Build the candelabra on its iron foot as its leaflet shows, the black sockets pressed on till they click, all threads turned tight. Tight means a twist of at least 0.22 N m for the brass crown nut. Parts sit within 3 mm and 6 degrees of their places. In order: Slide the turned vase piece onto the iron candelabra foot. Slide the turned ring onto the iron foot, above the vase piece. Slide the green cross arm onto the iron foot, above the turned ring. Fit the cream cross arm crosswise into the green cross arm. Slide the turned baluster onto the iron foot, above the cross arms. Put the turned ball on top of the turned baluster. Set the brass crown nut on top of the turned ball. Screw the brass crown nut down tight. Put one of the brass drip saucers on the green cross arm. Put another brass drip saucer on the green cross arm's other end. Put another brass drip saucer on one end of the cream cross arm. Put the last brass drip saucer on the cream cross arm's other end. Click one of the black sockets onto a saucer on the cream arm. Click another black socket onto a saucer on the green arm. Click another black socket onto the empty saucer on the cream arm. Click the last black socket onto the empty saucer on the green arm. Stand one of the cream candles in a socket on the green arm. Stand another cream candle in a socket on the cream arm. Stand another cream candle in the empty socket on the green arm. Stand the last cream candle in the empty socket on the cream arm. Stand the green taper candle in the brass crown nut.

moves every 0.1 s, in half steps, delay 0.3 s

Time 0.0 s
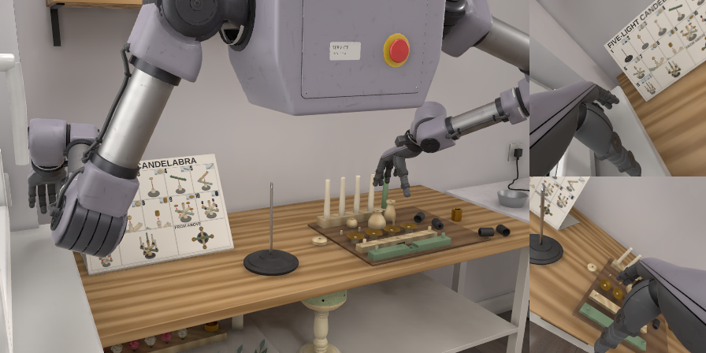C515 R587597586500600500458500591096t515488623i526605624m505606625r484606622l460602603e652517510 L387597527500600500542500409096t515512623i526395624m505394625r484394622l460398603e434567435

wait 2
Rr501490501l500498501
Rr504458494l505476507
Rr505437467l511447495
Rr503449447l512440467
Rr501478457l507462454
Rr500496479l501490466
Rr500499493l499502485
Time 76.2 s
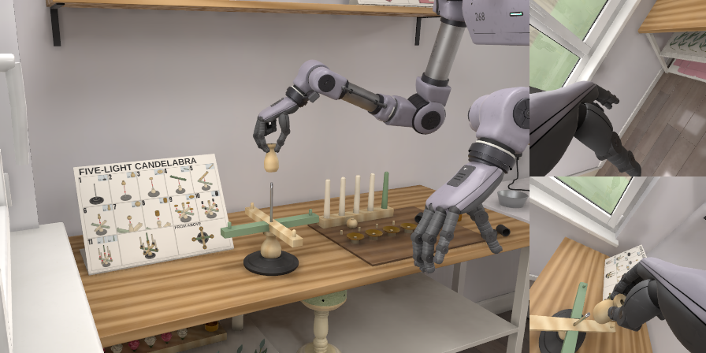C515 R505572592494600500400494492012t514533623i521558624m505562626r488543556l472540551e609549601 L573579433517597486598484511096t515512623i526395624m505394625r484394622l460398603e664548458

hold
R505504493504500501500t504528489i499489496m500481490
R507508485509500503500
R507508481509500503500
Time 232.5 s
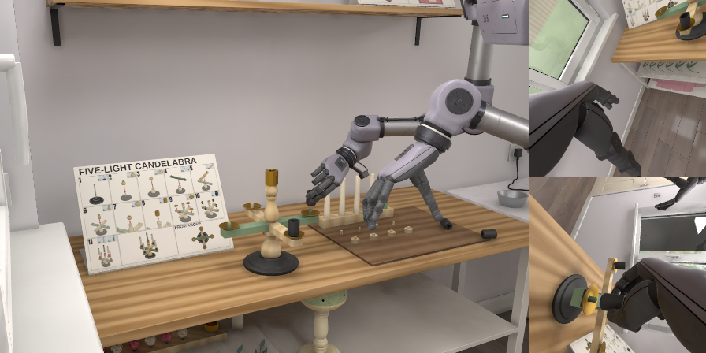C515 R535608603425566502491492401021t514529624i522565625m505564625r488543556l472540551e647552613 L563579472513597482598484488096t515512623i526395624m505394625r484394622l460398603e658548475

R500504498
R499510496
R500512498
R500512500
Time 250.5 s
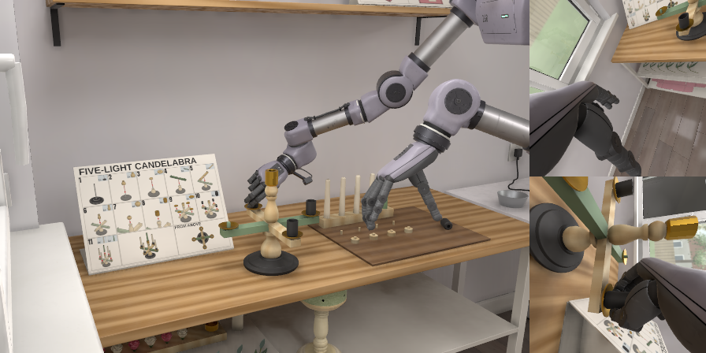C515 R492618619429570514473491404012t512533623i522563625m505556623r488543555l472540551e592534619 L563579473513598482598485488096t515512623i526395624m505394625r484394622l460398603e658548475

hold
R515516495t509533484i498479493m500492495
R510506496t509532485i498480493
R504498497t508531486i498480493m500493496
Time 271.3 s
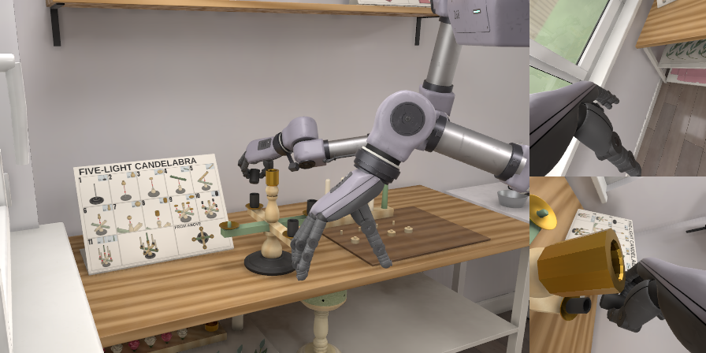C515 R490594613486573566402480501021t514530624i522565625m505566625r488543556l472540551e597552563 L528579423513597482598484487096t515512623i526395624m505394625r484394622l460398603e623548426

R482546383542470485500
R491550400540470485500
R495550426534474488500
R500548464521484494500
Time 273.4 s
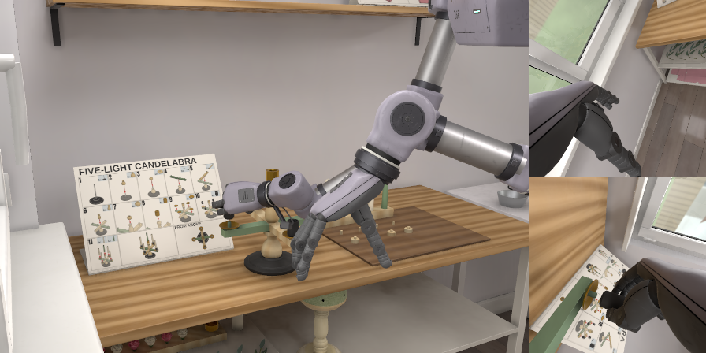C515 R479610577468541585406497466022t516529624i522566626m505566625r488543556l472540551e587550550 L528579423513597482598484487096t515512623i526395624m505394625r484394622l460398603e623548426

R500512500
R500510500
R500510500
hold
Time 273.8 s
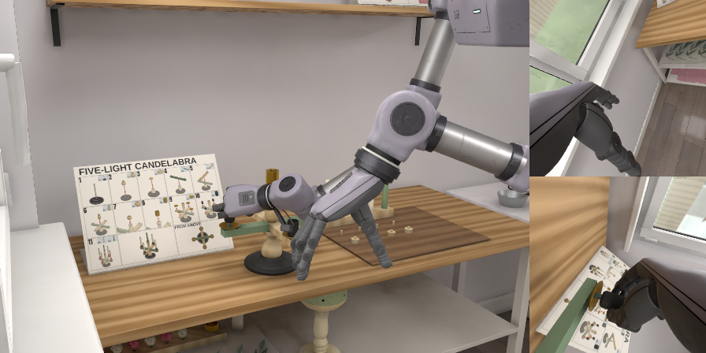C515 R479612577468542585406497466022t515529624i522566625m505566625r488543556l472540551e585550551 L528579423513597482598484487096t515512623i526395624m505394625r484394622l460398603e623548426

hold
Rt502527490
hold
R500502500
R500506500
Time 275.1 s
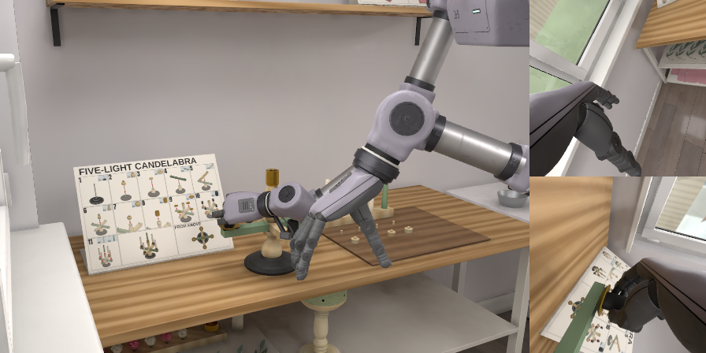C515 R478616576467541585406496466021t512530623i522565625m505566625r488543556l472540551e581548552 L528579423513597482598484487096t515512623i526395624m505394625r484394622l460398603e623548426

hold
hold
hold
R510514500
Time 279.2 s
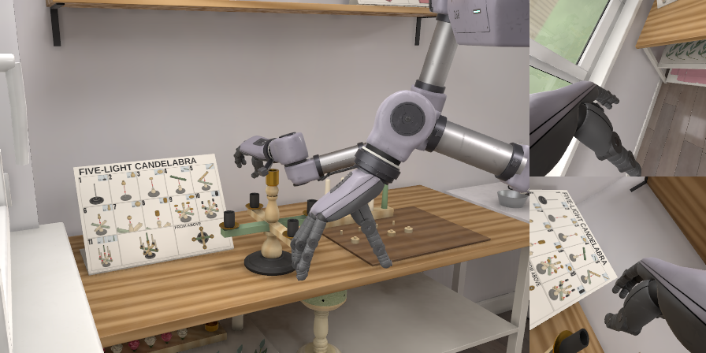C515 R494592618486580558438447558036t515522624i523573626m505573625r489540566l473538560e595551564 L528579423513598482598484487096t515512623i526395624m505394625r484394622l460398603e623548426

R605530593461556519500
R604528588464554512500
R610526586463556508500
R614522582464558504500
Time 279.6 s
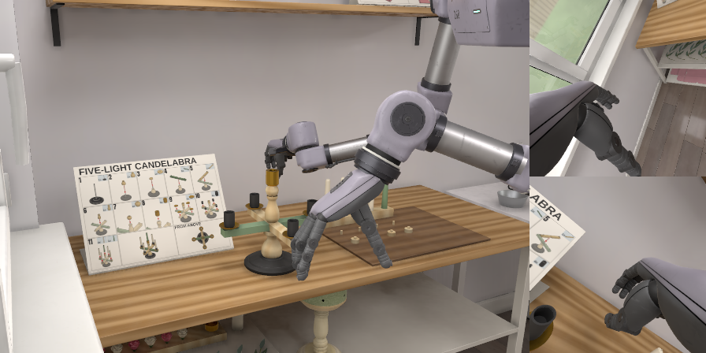C515 R515598637489593536475463589036t515522624i523573626m505573625r489540566l473538560e604550577 L528579423513598482598484487096t515512623i526395624m505394625r484394622l460398603e623548426

R615518576467556500500
R609512566471554497500
R599506556475548494500
R578502541481538493500
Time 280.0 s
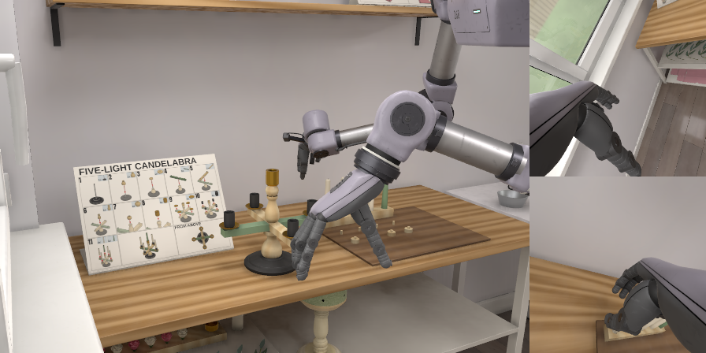C515 R539603654494599513515488598036t515522624i523573626m505573625r489540566l473538560e613543594 L528579423513598482598484487096t515512623i526395624m505394625r484394622l460398603e623548426

R551500526489524494500
R526500512495512495500
hold
hold
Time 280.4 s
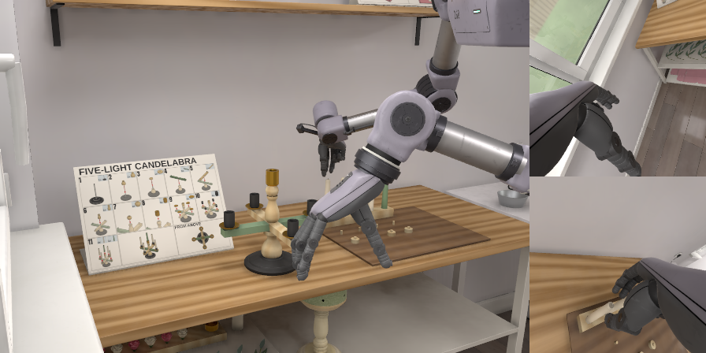C515 R555604662499600500541501591036t515522624i523573626m505573625r489540566l473538560e618535606 L528579423513597482598484487096t515512623i526395624m505394625r484394622l460398603e623548426

R500500500500502500500
hold
R500500500500500500500
R500504500
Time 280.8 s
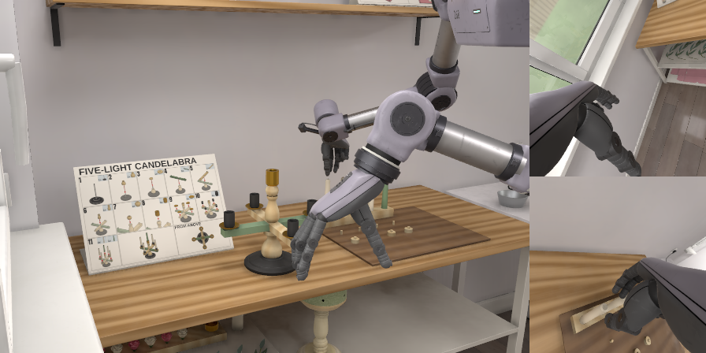C515 R556604662500600499543501590036t515522624i523573626m505573625r489540566l473538560e618535606 L528579423513597482598484487096t515512623i526395624m505394625r484394622l460398603e623548426

R496524503500498502500
R490546504501498504500t500501500i500498500m500498500
R492562501t500505500i499494500m500495500
R496564499t500508500i499491500m500491500
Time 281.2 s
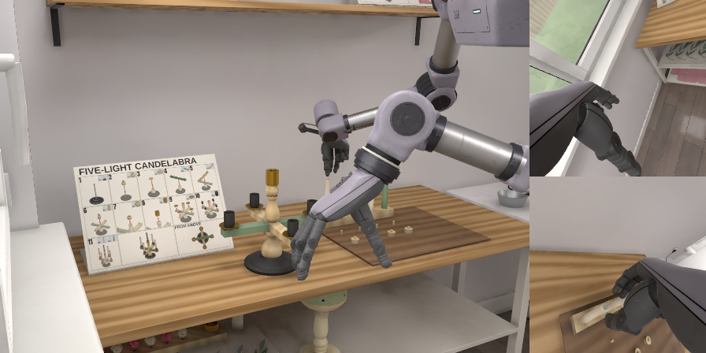C515 R556606663499600499542501591036t515522624i523573626m505573625r489540566l473538560e618535605 L528579423513597482598484487096t515512623i526395624m505394625r484394622l460398603e623548426

R500554498t500510500i499489500m500490500
R500542500t500509500i499494500m500495500
R500522502t500503500i500495500m500495500
R500508500t500503500m500496500
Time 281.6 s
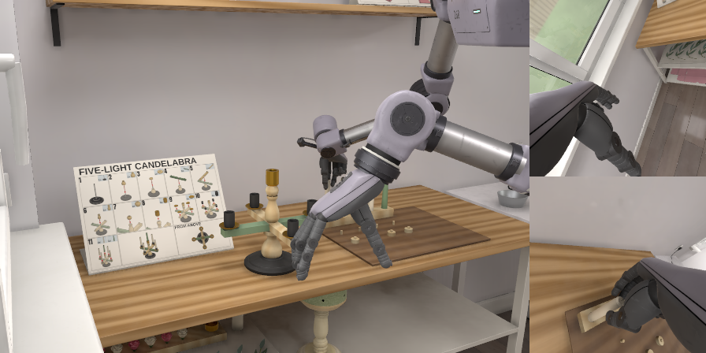C515 R555619663498600499542502591020t515529624i522564626m505564626r489540566l473538560e610540599 L528579423513597482598484487096t515512623i526395624m505394625r484394622l460398603e623548426

Rt501508497i499494498m500495498r500500499l500500499
Rt502518493i499491496m500493496r500500497l500500497
Rt503527488i499487494m500489493
Ri499487495m500488494r500500497
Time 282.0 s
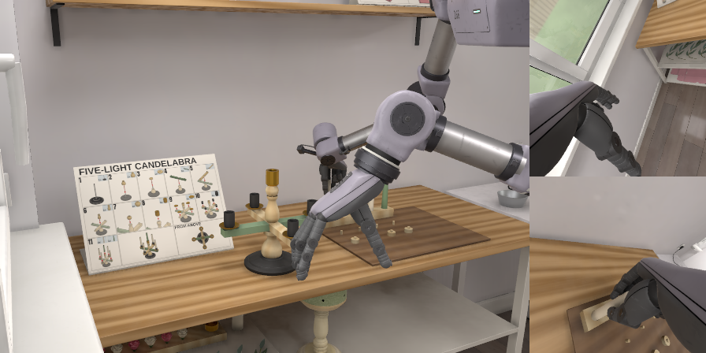C515 R555622663498600500542501591011t515533624i522559626m505560626r489540566l473538560e609541598 L528579423513597482598484487096t515512623i526395624m505394625r484394622l460398603e623548426

Rt503525489i499486495m500487494r500500497l500500498
Rl500500498
Rr500500497l500500498
Rl500500498
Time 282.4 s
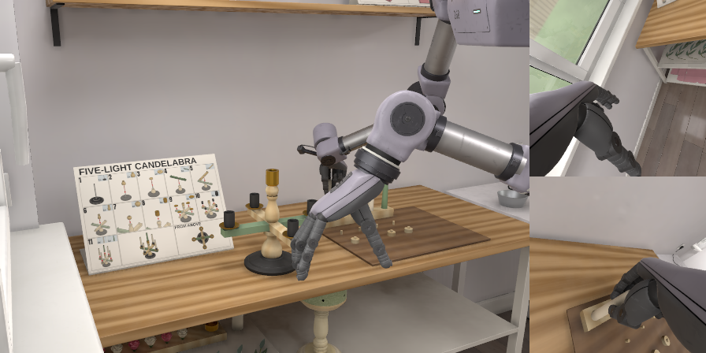C515 R555622663498600500542501591008t515536623i521559625m505560625r489540562l473538556e609541598 L528579423513597482598484487096t515512623i526395624m505394625r484394622l460398603e623548426

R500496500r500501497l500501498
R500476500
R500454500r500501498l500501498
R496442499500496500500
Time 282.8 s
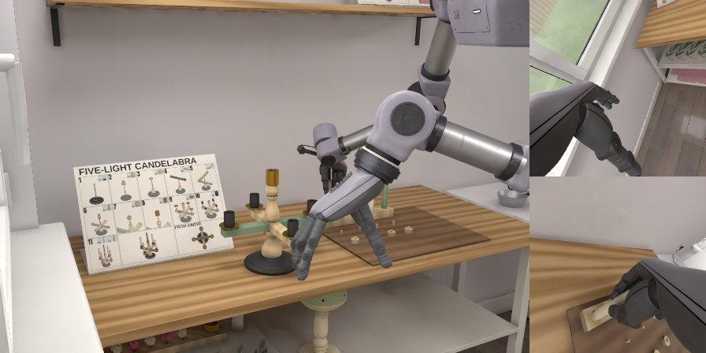C515 R555621663498600500542501591008t515536623i521558625m505560625r489540559l473538554e609541598 L528579423513597482598484487096t515512623i526395624m505394625r484394622l460398603e623548426

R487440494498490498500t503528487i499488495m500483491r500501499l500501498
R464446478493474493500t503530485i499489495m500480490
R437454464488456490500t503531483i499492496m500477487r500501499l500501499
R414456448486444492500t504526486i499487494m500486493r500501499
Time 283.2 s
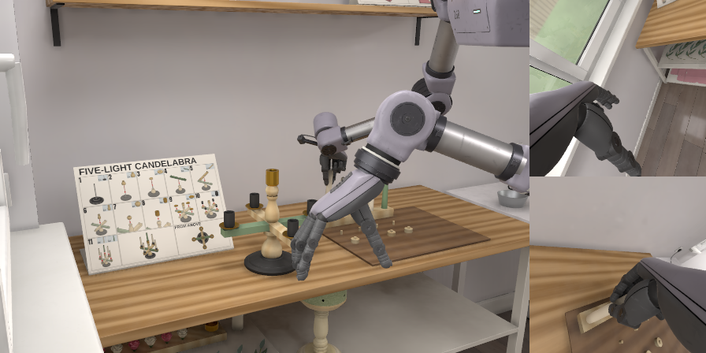C515 R554610662498600500539501592002t516539622i521550622m505561626r488541557l472539552e615538603 L528579423513597482598484487096t515512623i526395624m505394625r484394622l460398603e623548426

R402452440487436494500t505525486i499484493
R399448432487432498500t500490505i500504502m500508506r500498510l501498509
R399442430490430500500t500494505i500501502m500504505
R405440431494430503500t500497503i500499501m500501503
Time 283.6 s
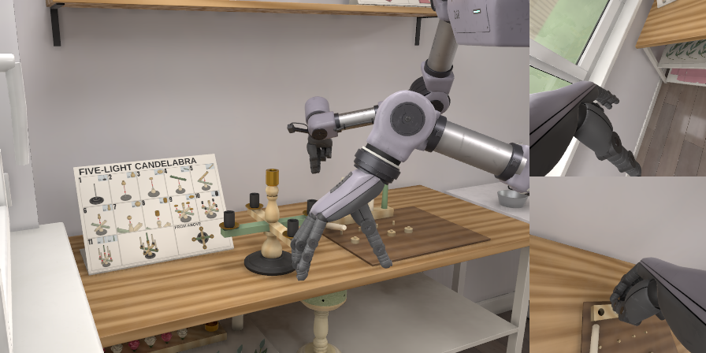C515 R538600652506600492502508600000t515546620i521553624m505549620r488543556l472540551e611539602 L528579423513597482598484487096t515512623i526395624m505394625r484394622l460398603e623548426

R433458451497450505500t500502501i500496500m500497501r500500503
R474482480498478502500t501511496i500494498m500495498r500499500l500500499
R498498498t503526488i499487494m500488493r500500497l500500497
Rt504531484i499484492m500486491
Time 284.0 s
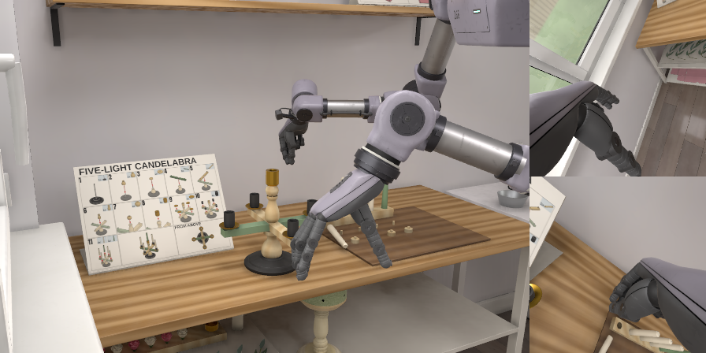C515 R519589639509599492457512590000t515541624i521553625m505552625r489540566l473538560e605541598 L528579423513597482598484487096t515512623i526395624m505394625r484394622l460398603e623548426

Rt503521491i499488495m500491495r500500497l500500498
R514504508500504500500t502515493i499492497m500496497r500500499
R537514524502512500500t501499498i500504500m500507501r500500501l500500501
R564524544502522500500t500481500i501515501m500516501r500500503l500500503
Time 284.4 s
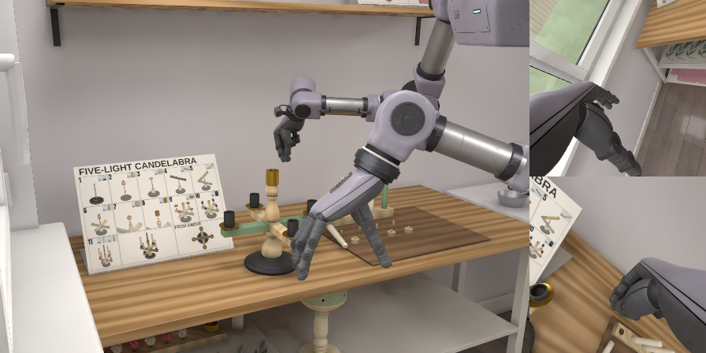C515 R519589638509599491456512589000t515546623i521553625m505548623r489540563l473538557e605540599 L528579423513597482598484487096t515512623i526395624m505394625r484394622l460398603e623548426

R585532556504530499500t499474501i502518501m500521502r500500504
R601534566504534499500t499478502i501516501m500518502
R604532563504534499500i501508500m500510501r500500501
R604528563506534501500m500503500
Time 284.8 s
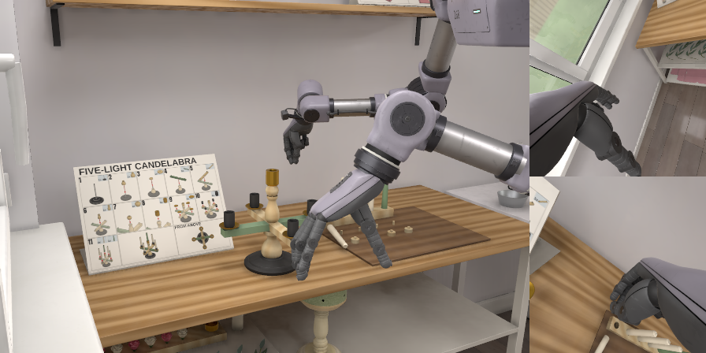C515 R531593646508599492469510594018t515531623i522566626m505563625r489540565l473538559e614537604 L528579423513597482598484487096t515512623i526395624m505394625r484394622l460398603e623548426

R606526563506536501500i500500499
R606522561504536501500t501500500
R610520562504536501500t501501500
R612516560506536501500
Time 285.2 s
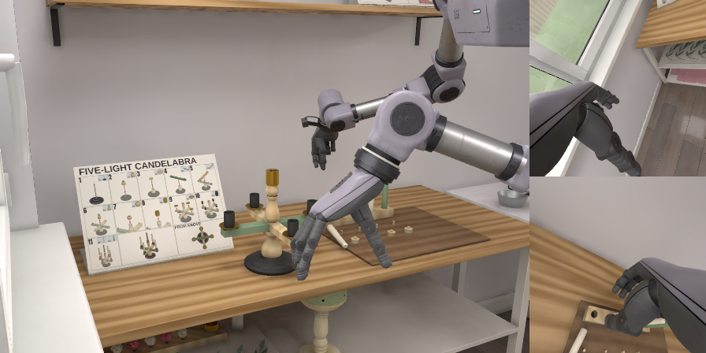C515 R553600660506600493494507600038t514520624i523573626m505573626r489540566l473538559e628526614 L528579423513597482598484487096t515512623i526395624m505394625r484394622l460398603e623548426

R611512556507536503500
R607508553507536503500
R602506549507534503500
R577502537505526503500
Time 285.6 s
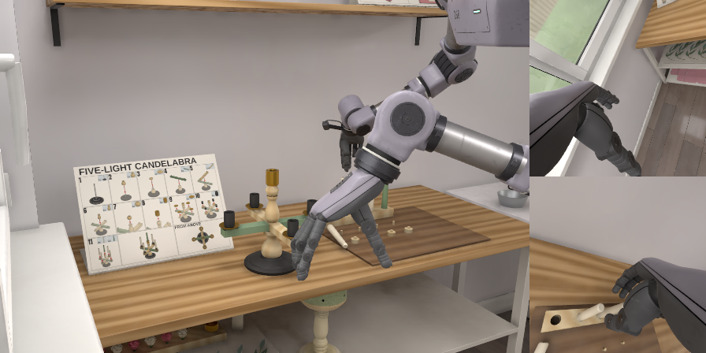C515 R576603672502600496520503598037t515521624i523573625m505573626r489540566l473538559e637513621 L528579423513597482598484487096t515512623i526395624m505394625r484394622l460398603e623548426

R559500526504520501500
R535498516502514502500
R515500506
hold
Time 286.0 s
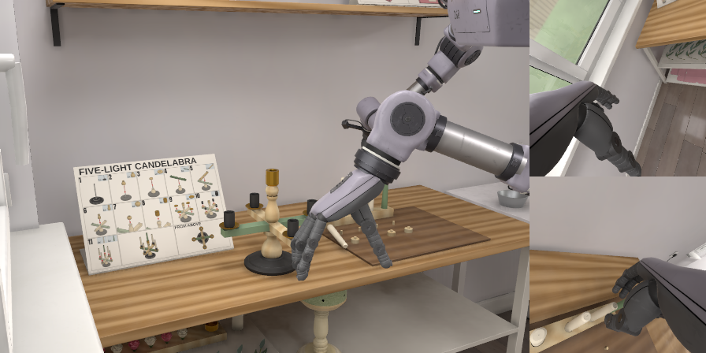C515 R594604681500600500540500592037t515521624i523573625m505573626r489540566l473538559e640504625 L528579423513597482598484487096t515512623i526395624m505394625r484394622l460398603e623548426

hold
hold
hold
hold
R500500498
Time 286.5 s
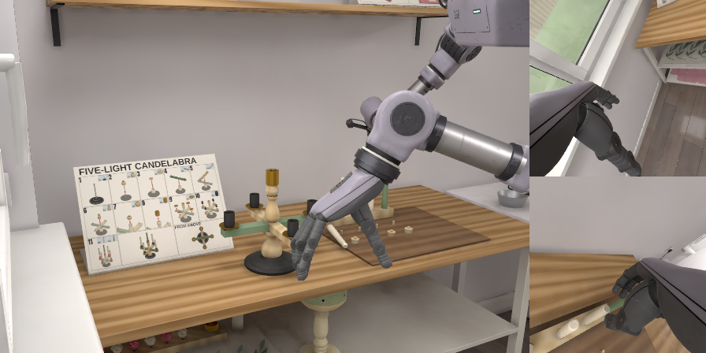C515 R596604682499600500543500590037t515521624i523573625m505573626r489540566l473538559e640503626 L528579423513597482598484487096t515512623i526395624m505394625r484394622l460398603e623548426

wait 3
R498524502
R498548502t500501500i500498500m500497499
R499564496t500504500i500495500m500494499
R500566500t500508500i499492500m500491500
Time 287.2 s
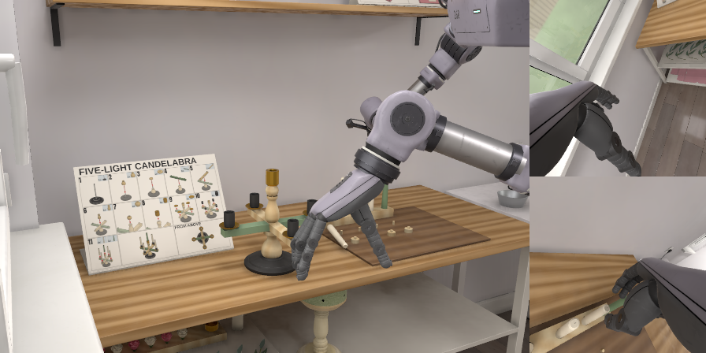C515 R596604682499600500542500591037t515521624i523573625m505573626r489540566l473538559e640506624 L528579423513597482598484487096t515512623i526395624m505394625r484394622l460398603e623548426

R500558498t500510500i499490500m500490500
R498544498502500500500t500510500i500495500m500496500
R498522500t500503500i500495500m500495500
R500508500t500502500i500496500
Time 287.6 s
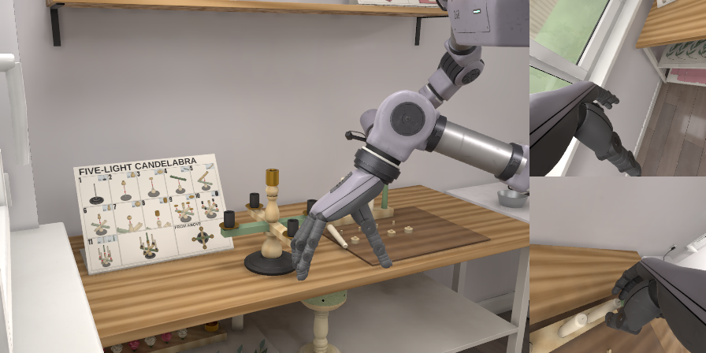C515 R596617682499600499543501590025t515526624i522567625m505565625r489540566l473538559e636523614 L528579423513597482598484487096t515512623i526395624m505394625r484394622l460398603e623548426

Rt500504499i500497499m500497499
Rt502521492i499490496m500491495r500500498l500500498
Rt504534484i499484493m500485492r500500497
Rt505537481i498481492m500483491r500500497l500500497
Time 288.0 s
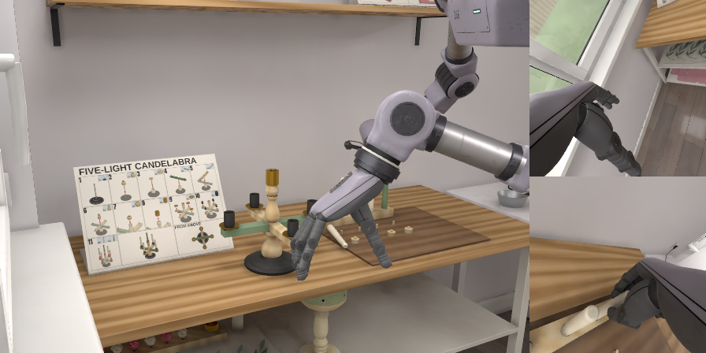C515 R596621682499600500543500590013t515532624i522560626m505560625r489540566l473538559e634526612 L528579423513597482598484487096t515512623i526395624m505394625r484394622l460398603e623548426

Ri498480492m500482491r500500497
Rm500482490r500500497l500500498
Ri498480491r500500497l500500498
Rr500500497l500500498
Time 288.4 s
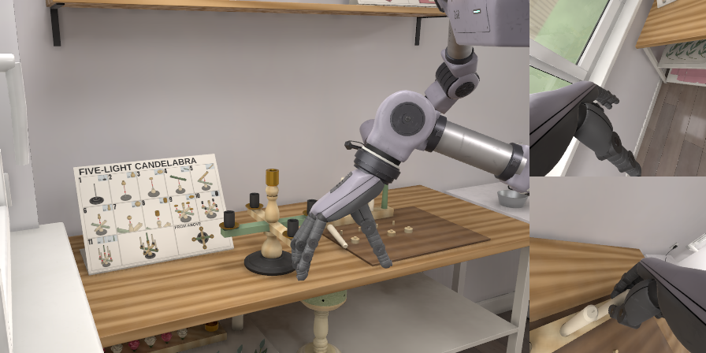C515 R596622682499600500543500590008t515536623i522559625m505559625r489540563l473538557e634526611 L528579423513597482598484487096t515512623i526395624m505394625r484394622l460398603e623548426

R500496500
R500478500r500501497l500501498
R500456500500498500500
R498442498500496498500
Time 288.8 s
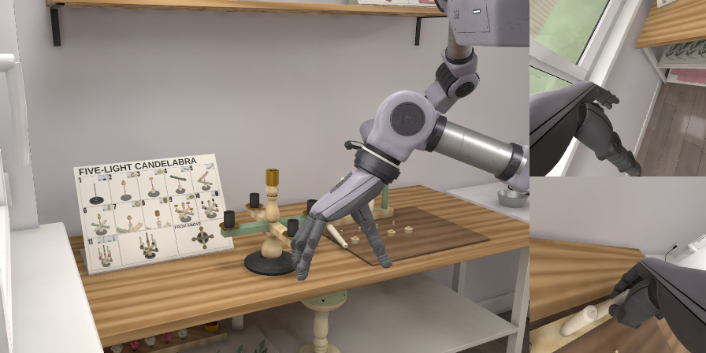C515 R596621682499600500543500590008t515536623i522559625m505559625r489540559l473538554e634526612 L528579423513597482598484487096t515512623i526395624m505394625r484394622l460398603e623548426

R494442489497492492500r500501499l500501498
R482456467493478485500
R468472443492464477500
R448482420488454476500
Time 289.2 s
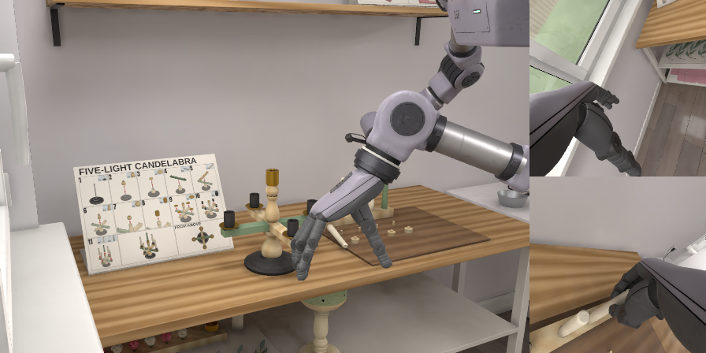C515 R595612681501600501541499591008t514536623i522559625m505559625r488541557l473539553e640515619 L528579423513597482598484487096t515512623i526395624m505394625r484394622l460398603e623548426

R427480407486446480500
R417476405487442486500
R417472405488442490500
R419468406489444496500
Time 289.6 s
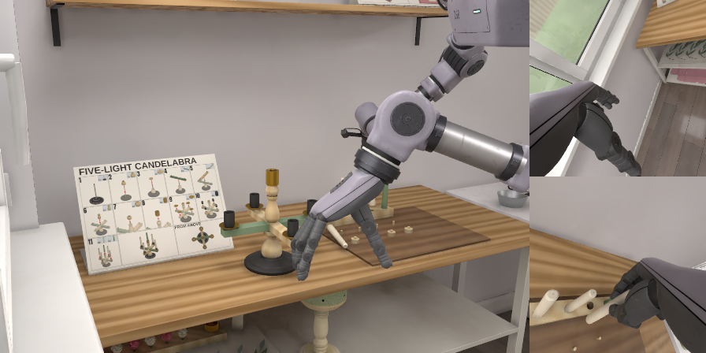C515 R587606668516599497514501599007t515537623i521558624m505559625r488542556l472540551e641514619 L528579423513597482598484487096t515512623i526395624m505394625r484394622l460398603e623548426

R419462406490446502500
R421458406492448503500
R423456408493448505500
R425450405492450510500
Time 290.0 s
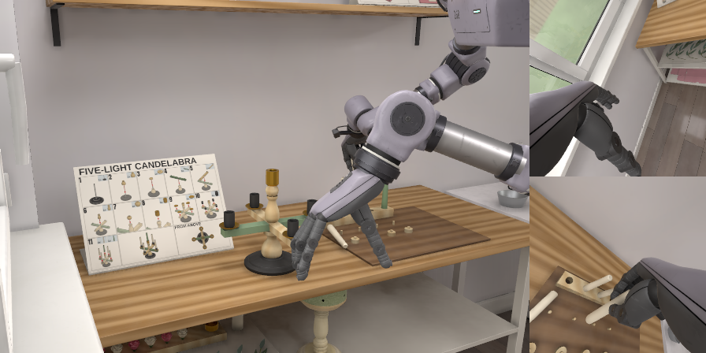C515 R570599647524597498472509596007t515537623i521558624m505559625r488542556l472540551e642519614 L528579423513597482598484487096t515512623i526395624m505394625r484394622l460398603e623548426

R429446407492450512500
R433442408494452515500
R438440409495454517500
R443442416495458519500
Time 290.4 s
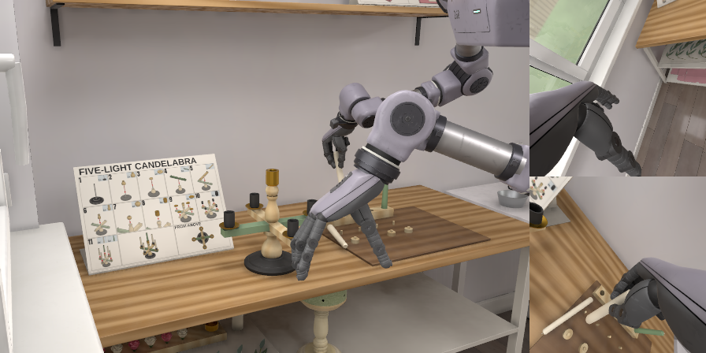C515 R554589628519598502438510578007t515537623i521558624m505559625r488542556l472540551e642526607 L528579423513597482598484487096t515512623i526395624m505394625r484394622l460398603e623548426

R451448427495464519500
R464468445496472515500
R475486460498478511500
R486510478499488506500
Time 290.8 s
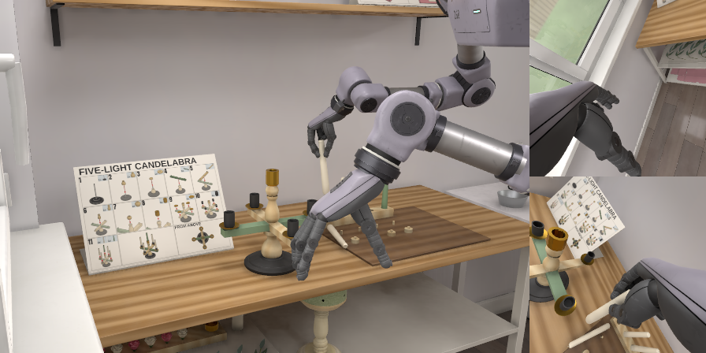C515 R541577610506600504416503554007t515537623i521558624m505559625r488542556l472540551e641533599 L528579423513597482598484487096t515512623i526395624m505394625r484394622l460398603e623548426

R494526491
R499522496
R500508500498500500500
R500500502
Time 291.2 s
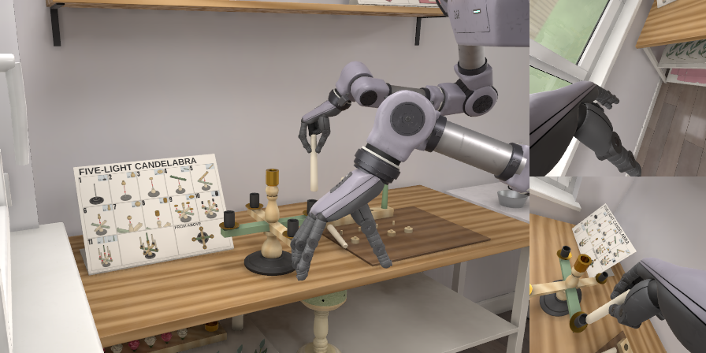C515 R536575602499600503409497542007t515537623i521558624m505559625r488542556l472540551e640537592 L528579423513597482598484487096t515512623i526395624m505394625r484394622l460398603e623548426

hold
R500502498
R497504496
R495508495
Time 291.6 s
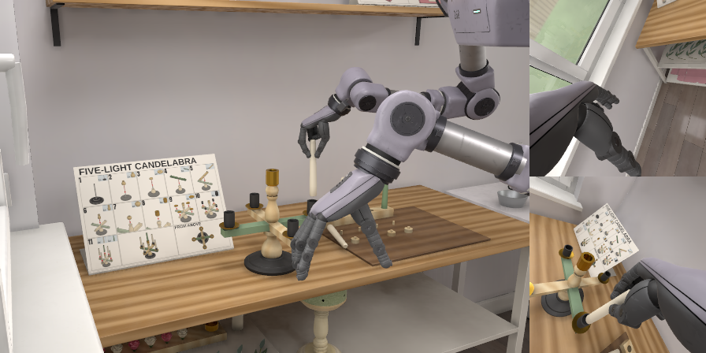C515 R536577602498600502409498542007t515537623i521558624m505559625r488542556l472540551e640537592 L528579423513597482598484487096t515512623i526395624m505394625r484394622l460398603e623548426

R495510497
R498510498
R500510500
R500512500t507534481i499482492m500480489r500501499l500501500
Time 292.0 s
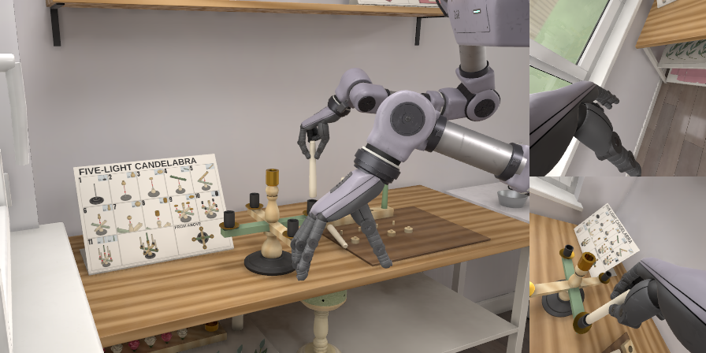C515 R535579601498600502409498542007t515537623i521558624m505559625r488542556l472540551e639539589 L528579423513597482598484487096t515512623i526395624m505394625r484394622l460398603e623548426

R500512500
R500512500
hold
Rt504531484i499483493m500482490
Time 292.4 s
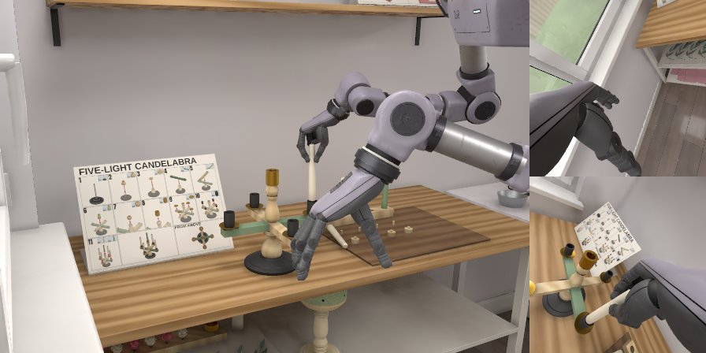C515 R535581601498600502409498542007t515537623i521558624m505559625r488543556l472540551e639540587 L528579423513597482598484487096t515512623i526395624m505394625r484394622l460398603e623548426

Rt503524490i499487495m500486493
Rt503523490
R500502500
R500510500t502524490
